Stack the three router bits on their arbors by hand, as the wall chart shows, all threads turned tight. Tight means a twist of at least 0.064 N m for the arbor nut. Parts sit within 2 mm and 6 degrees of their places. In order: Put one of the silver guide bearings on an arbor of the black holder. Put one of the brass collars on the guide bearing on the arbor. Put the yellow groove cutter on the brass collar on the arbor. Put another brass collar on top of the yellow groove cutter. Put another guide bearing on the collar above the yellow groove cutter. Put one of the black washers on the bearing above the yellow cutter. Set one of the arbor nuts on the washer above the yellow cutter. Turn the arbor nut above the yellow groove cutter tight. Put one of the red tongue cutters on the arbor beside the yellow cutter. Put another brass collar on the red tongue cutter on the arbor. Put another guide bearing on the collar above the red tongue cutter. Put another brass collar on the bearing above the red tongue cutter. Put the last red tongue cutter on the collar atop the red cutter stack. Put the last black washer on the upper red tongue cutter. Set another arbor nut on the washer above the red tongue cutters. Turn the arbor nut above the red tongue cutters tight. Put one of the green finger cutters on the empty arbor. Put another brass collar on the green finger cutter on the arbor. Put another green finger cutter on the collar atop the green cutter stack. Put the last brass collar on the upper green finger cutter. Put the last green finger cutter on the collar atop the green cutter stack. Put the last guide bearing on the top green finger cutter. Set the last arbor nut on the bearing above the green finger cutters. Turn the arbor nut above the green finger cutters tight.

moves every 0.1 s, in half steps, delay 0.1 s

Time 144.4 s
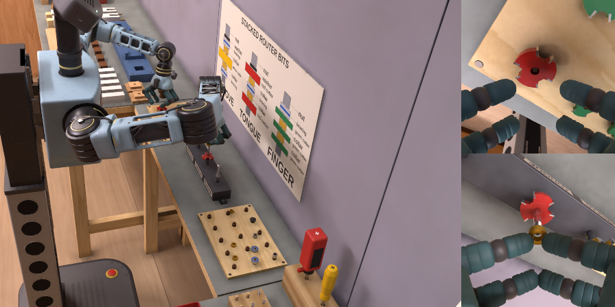C535 R506732603510599513420500560005t519489609i519511609m481507608r481493608e493664521 L453750687492598485587500451033t519524609i519475609m481476609r481524609e382680699

R502510495502526499500e499494507
R500506496500518500500
R498502496500510500500
hold
R498500496
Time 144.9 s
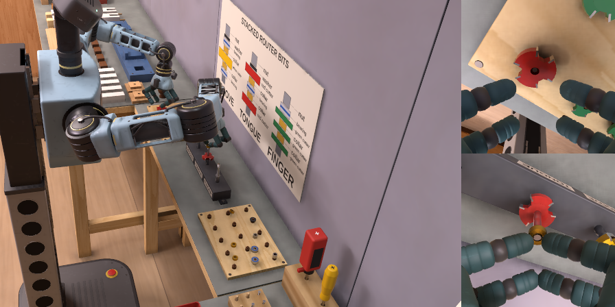C535 R506734603511599512428500570005t519489609i519510609m481507608r481493608e493663522 L453750687492598485587500451033t519524609i519475609m481476609r481524609e382679699

hold
hold
R500504496500516500500
R503508492500532500500
R503510489500554500500
R505512488500568500500
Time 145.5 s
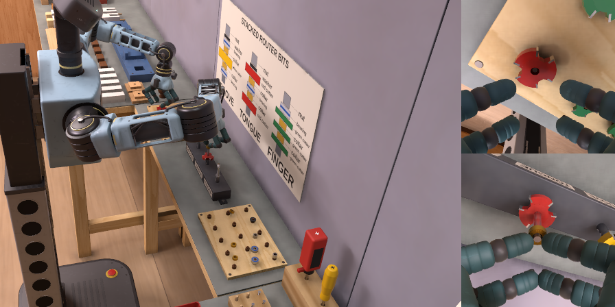C535 R507735603512599511436500577005t519489609i519510609m481507608r481493608e493663522 L453750687492598485587500451033t519524609i519475609m481476609r481524609e382679699

R505512488502570499500i500496496m500498498r500502498
R503512489502562499500t500503498i500495496e497494515
R502508490500542500500i500494496m500497498r500503498
Ri500494496m500497498r500503498
Rt500504497i500493495m500496497r500504497
